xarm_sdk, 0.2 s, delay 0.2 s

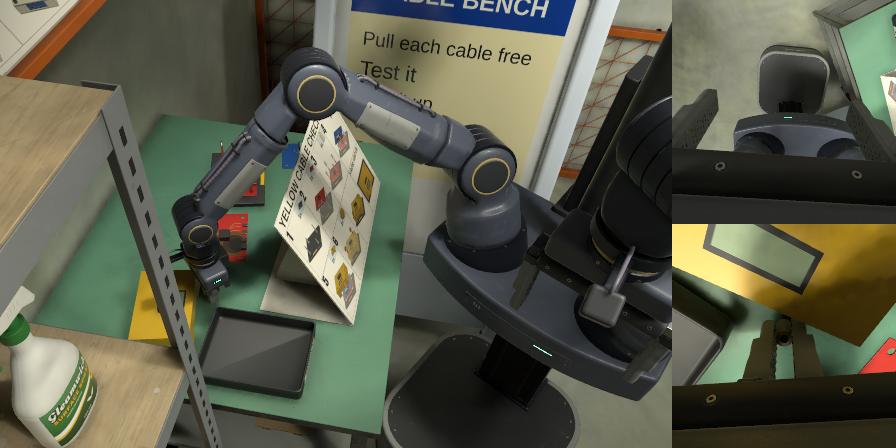R 465 -509 23, 0 0 -100, -24 -97 0, 12. L 437 90 510, 0 0 -100, 0 -100 0, 110. Base. Camera 828 98 987, -52 -42 -74, -66 75 4
right.set_servo_cartesian([464.9, -509.4, 23.1, 179.8, 0.1, -14.1])
right.set_gripper_position(95)
left.set_servo_cartesian([436.8, 90.3, 510.1, -179.9, 0.1, 0.0])
left.set_gripper_position(850)
base.move(0.0, 0.0, 0.0)

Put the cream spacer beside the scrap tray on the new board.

right.set_servo_cartesian([427.4, -532.8, 77.7, 179.8, 0.1, -14.0])
right.set_gripper_position(0)
left.set_servo_cartesian([436.6, 90.6, 510.1, -179.9, 0.1, 0.0])
